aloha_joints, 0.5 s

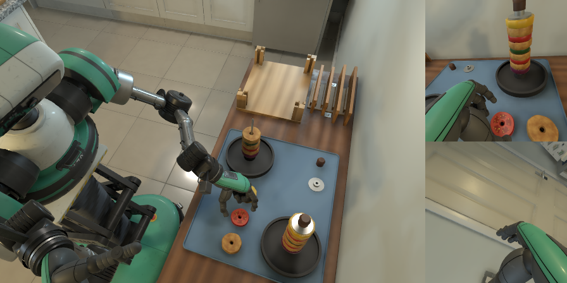R joints 51 -2 -1 139 -20 -88 100, 505 -250 460, 93 32 17, 34 -93 -11, 96, tips 15 -12 123, 21 106 124, 4 106 125, -13 107 122, -28 104 102. L joints 50 27 -46 111 17 -90 87, 563 59 61, 20 -37 -91, -87 -49 0, 42, tips 15 -8 124, 15 -86 125, 6 -44 74, -10 -40 66, -21 -39 59. Torso joints 230. Base. Camera 641 -253 855, -24 53 -82, 94 34 -6
[0.877, 0.468, -0.799, 1.940, 0.301, -1.579, 1.525, 0.44, 0.015, -0.008, 0.124, 0.015, -0.086, 0.125, 0.006, -0.044, 0.074, -0.010, -0.040, 0.066, -0.021, -0.039, 0.059, 0.898, -0.034, -0.025, 2.422, -0.353, -1.528, 1.743, 1.00, 0.015, -0.012, 0.123, 0.021, 0.106, 0.124, 0.004, 0.106, 0.125, -0.013, 0.107, 0.122, -0.028, 0.104, 0.102, 0.230, 0.000, 0.000, 0.000]

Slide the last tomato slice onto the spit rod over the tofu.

[0.823, 0.487, -0.846, 1.907, 0.255, -1.486, 1.560, 0.44, 0.015, -0.008, 0.124, 0.015, -0.085, 0.125, 0.006, -0.044, 0.074, -0.010, -0.040, 0.066, -0.021, -0.039, 0.059, 0.895, -0.034, -0.025, 2.423, -0.352, -1.527, 1.743, 1.00, 0.015, -0.012, 0.123, 0.021, 0.106, 0.124, 0.004, 0.106, 0.125, -0.013, 0.107, 0.122, -0.028, 0.104, 0.102, 0.230, 0.000, 0.000, 0.000]
